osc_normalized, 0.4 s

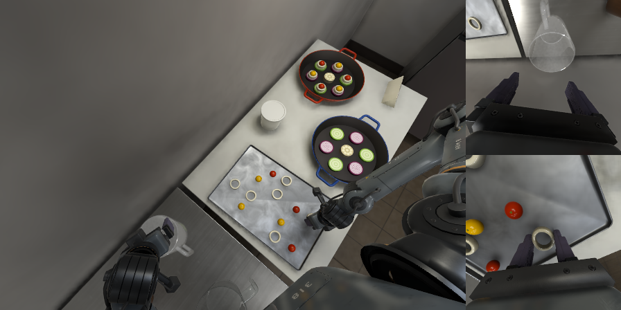R 78 -331 1027, 0 0 -100, -15 -99 0, 42. L 336 144 1291, 42 0 -91, 0 100 0, 94. Base. Head -35 69. Camera 206 -32 1893, 30 -21 -93, -57 -82 0

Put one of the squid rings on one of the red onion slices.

[0.045, -0.365, 0.282, 0.000, 0.000, 0.000, 0.13, 0.000, 0.000, 0.000, 0.000, 0.000, 0.000, -1.00, 0.000, 0.000, 0.000, 0.000, 0.000]
